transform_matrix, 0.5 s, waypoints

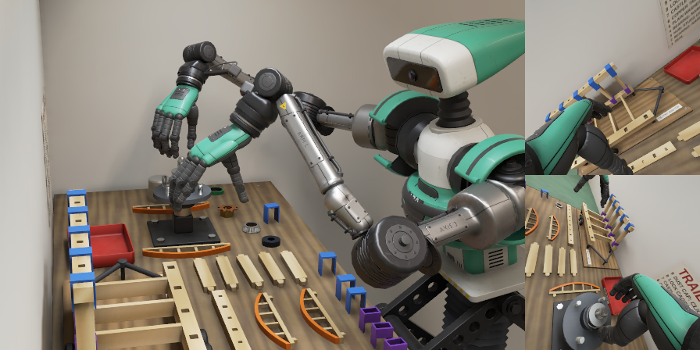R 566 -309 1067, 0 0 -100, 65 76 0, 58, tips 15 10 125, 21 83 125, 4 83 126, -12 84 122, -28 86 109. L 583 110 1095, 0 0 -100, -100 0 0, 96, tips 15 12 123, 21 -106 124, 4 -106 125, -13 -107 122, -28 -104 102. Base. Camera 819 1328 1541, -25 -92 -31, -97 25 2
right matrix: -0.763 0.646 0.001 0.566 0.646 0.763 0.002 -0.309 0.000 0.002 -1.000 1.067; gripper: 0.058; thumb: 0.015 0.010 0.125; index: 0.021 0.083 0.125; middle: 0.004 0.083 0.126; ring: -0.012 0.084 0.122; little: -0.028 0.086 0.109
left matrix: 0.002 -1.000 -0.002 0.583 -1.000 -0.002 0.000 0.110 0.000 0.002 -1.000 1.095; gripper: 0.096; thumb: 0.015 0.012 0.123; index: 0.021 -0.106 0.124; middle: 0.004 -0.106 0.125; ring: -0.013 -0.107 0.122; little: -0.028 -0.104 0.102
base: 0.000 0.000 0.000

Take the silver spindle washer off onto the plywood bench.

right matrix: -0.763 0.646 0.028 0.564 0.647 0.762 0.017 -0.308 -0.010 0.031 -0.999 1.016; index: 0.021 0.082 0.125; middle: 0.004 0.084 0.126
left matrix: 0.002 -1.000 -0.003 0.583 -1.000 -0.002 0.000 0.110 0.000 0.003 -1.000 1.094
